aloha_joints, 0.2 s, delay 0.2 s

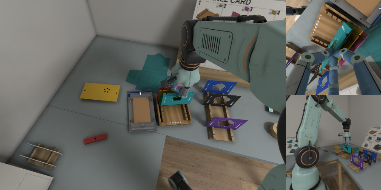R joints 28 4 106 6 60 1, 365 -189 145, 0 -1 -100, 85 -52 0, 0, tips 0 -9 147, 6 4 146, -7 4 146. Torso joints 155. Base. Camera 168 127 638, 45 -32 -83, -58 -81 0
[0.489, 0.062, 1.856, 0.101, 1.047, 0.019, 0.00, 0.000, -0.009, 0.147, 0.006, 0.004, 0.146, -0.007, 0.004, 0.146, 0.155, 0.000, 0.000, 0.000]

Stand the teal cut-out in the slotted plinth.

[0.471, 0.075, 1.860, 0.102, 1.026, 0.026, 0.00, 0.000, -0.001, 0.143, -0.002, -0.002, 0.141, 0.001, -0.001, 0.142, 0.155, 0.000, 0.000, 0.000]
